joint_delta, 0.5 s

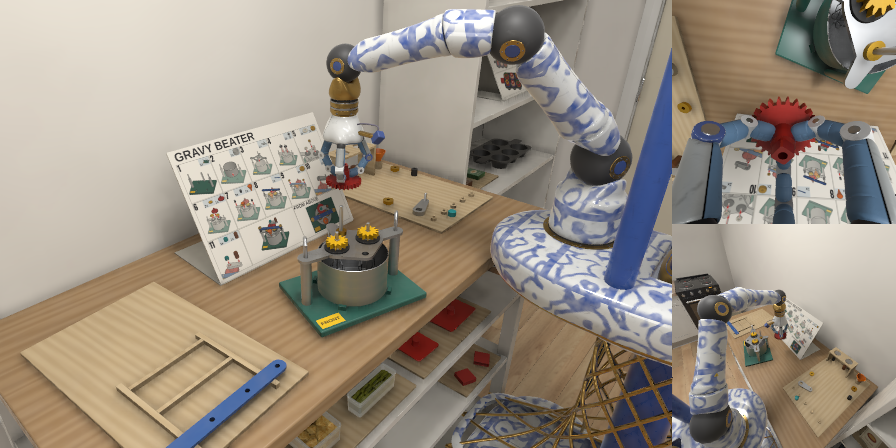R joints -60 39 -43 80 27 71 -48, 503 289 1067, 1 0 -100, 45 89 1, 19, tips 0 -19 132, 15 8 132, -14 8 132. Torso joints 585. Base. Camera -200 1094 1526, 59 -65 -47, -74 -67 0

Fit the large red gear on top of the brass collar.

R433527527365490591491485t500507496i491495494m510495493 T499 B500500500
